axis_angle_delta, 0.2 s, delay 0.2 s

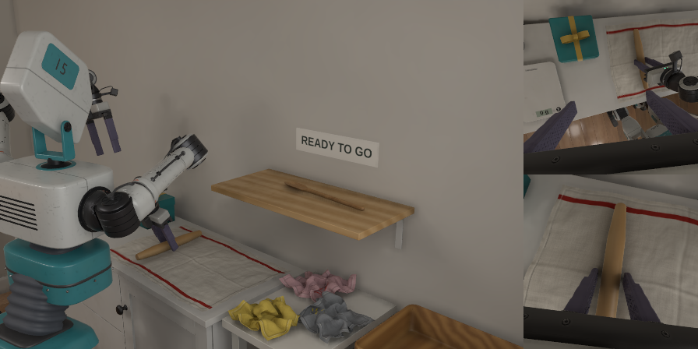R 495 7 60, 42 -5 -91, -18 -98 -2, 46. L 484 260 369, 2 -27 -96, -26 -93 26, 128. Base. Camera -827 -1206 839, 81 51 -29, 53 -85 -1

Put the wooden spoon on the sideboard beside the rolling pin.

right position: -0.2 0.0 0.7; rotation: 0.07 -0.90 -0.42 0.3
left position: 0.0 0.0 0.0
base: 0.0 0.0 0.0
